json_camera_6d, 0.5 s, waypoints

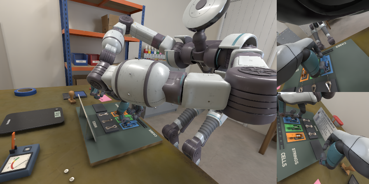R -225 34 775, -9 95 31, -31 27 -91, 3, tips 24 41 134, 27 76 135, 9 54 93. L -35 133 626, -2 94 35, -79 20 -58, 7, tips 24 -39 133, 26 -78 135, 9 -54 92. Base. Camera 357, 9 -95 -31
{"right": {"position": [-0.225, 0.034, 0.775], "rotation": [0.947, 0.179, -0.266, -0.307, 0.271, -0.912], "gripper": 0.003, "thumb": [0.024, 0.041, 0.134], "index": [0.027, 0.076, 0.135], "middle": [0.009, 0.054, 0.093]}, "left": {"position": [-0.035, 0.133, 0.626], "rotation": [0.616, 0.286, -0.734, -0.787, 0.202, -0.583], "gripper": 0.007, "thumb": [0.024, -0.039, 0.133], "index": [0.026, -0.078, 0.135], "middle": [0.009, -0.054, 0.092]}, "base": [0.000, 0.000, 0.000]}

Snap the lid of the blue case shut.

{"right": {"position": [-0.225, 0.034, 0.775], "rotation": [0.947, 0.180, -0.265, -0.307, 0.270, -0.913], "gripper": 0.003, "thumb": [0.024, 0.041, 0.134], "index": [0.027, 0.076, 0.135], "middle": [0.009, 0.054, 0.093]}, "left": {"position": [-0.028, 0.117, 0.622], "rotation": [0.954, 0.134, -0.268, -0.297, 0.315, -0.901], "gripper": 0.011, "thumb": [0.024, -0.036, 0.133], "index": [0.025, -0.080, 0.135], "middle": [0.009, -0.054, 0.093]}, "base": [0.000, 0.000, 0.000]}
